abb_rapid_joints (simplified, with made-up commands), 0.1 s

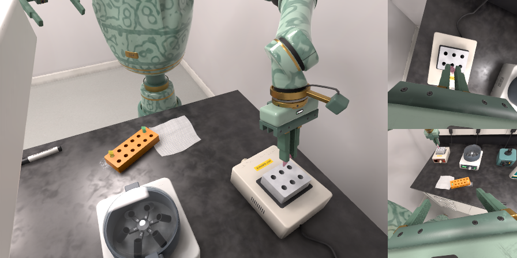R joints 72 41 -49 133 -122 83 -11, 377 -28 334, 25 75 -62, 95 -30 2, 110. L joints 96 72 -102 70 -124 82 28, 495 620 151, 20 24 -95, 78 -63 1, 12. Torso joints 411. Camera 870 557 540, -67 -28 -69, -36 93 -2
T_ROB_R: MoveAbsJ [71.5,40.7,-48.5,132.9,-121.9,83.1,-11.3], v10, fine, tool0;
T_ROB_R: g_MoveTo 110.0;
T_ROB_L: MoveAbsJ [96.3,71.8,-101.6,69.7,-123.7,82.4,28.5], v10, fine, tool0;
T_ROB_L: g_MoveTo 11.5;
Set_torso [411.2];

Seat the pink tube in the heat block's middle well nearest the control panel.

T_ROB_L: MoveAbsJ [95.2,71.8,-101.4,69.4,-123.1,80.7,28.7], v60, fine, tool0;
T_ROB_L: g_MoveTo 7.9;
